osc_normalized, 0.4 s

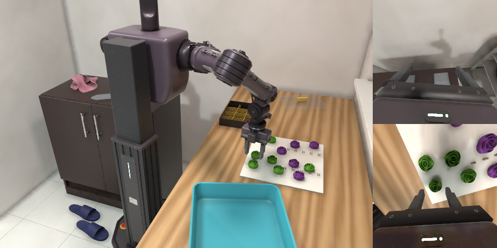R 102 -452 74, 0 0 -100, -8 -100 0, 54. L 570 345 235, 73 18 -66, 8 -98 -18, 110. Base. Camera -956 -776 809, 75 46 -48, 51 -86 -2

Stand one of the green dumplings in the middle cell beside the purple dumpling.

[-0.013, -0.011, -0.047, 0.002, -0.001, -0.005, 0.03, 0.003, -0.002, -0.001, 0.000, 0.000, 0.000, -1.00, 0.000, 0.000, 0.000]
